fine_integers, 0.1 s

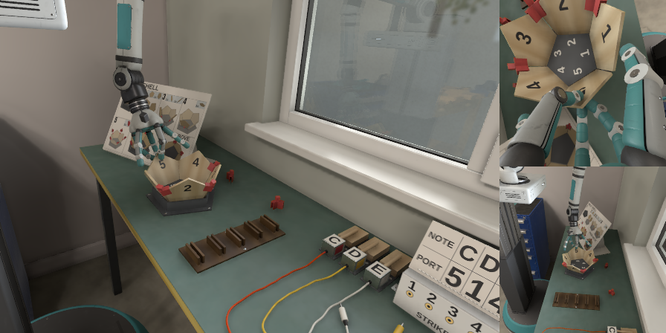R 387 46 108, 15 -43 -89, -30 83 -46, 6, tips 0 -12 145, 89 -29 145, 7 8 144, -7 8 144, -100 -32 140. Base. Camera 50 -834 486, 58 71 -40, 79 -60 7
38731,4636,10772,-5144,29340,-7160,611,0,-1212,14525,8878,-2915,14510,676,802,14415,-729,764,14422,-10001,-3243,13995,0,0,0

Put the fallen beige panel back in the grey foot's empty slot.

38585,4602,10795,-5143,29336,-7164,392,0,-1060,14504,8884,-2926,14503,578,748,14362,-563,698,14390,-9986,-3233,14039,-1,-11,-3
